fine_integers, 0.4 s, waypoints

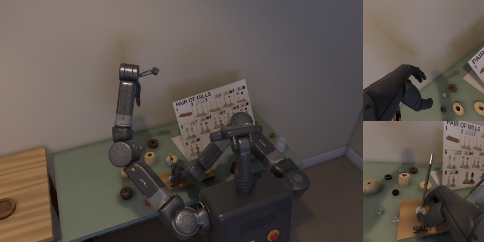R 418 151 36, 26 41 -87, 89 -45 6, 9, tips 15 29 124, 16 62 125, 7 45 63, -10 43 56, -22 42 51. L 637 226 344, -1 -6 -100, -100 10 0, 52, tips 15 -12 124, 23 -79 125, 6 -79 125, -10 -40 66, -21 -39 60. Base. Camera -531 452 1164, 73 -27 -63, -36 -93 -2
41818,15142,3649,-24135,-15053,-6741,922,1545,2937,12445,1584,6224,12527,660,4495,6281,-986,4325,5615,-2167,4185,5106,63681,22623,34425,20795,-22966,582,5198,1526,-1232,12438,2340,-7912,12532,611,-7948,12503,-1006,-3977,6623,-2135,-3904,6012,0,0,0

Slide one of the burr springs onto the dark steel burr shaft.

39440,12223,6987,-23833,-15248,-6359,1634,1462,2552,12445,1483,6832,12531,662,4383,7088,-977,4080,6194,-2136,3916,5713,69326,18076,23295,19087,-23735,1260,4496,1531,-1603,12434,2345,-7619,12535,611,-7654,12528,-1014,-3978,6615,-2122,-3904,5957,-4,-10,1
